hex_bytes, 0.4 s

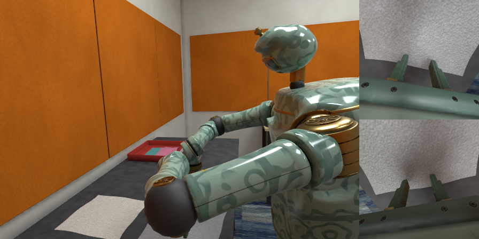R 34 460 833, 0 100 1, -95 0 32, 45. L -28 458 652, 0 100 1, 94 0 -34, 45. Base. Camera 493, -1 17 99, 100 5 0

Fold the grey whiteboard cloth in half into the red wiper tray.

80180583B8008008009727FE7F583B80080080097E800800800
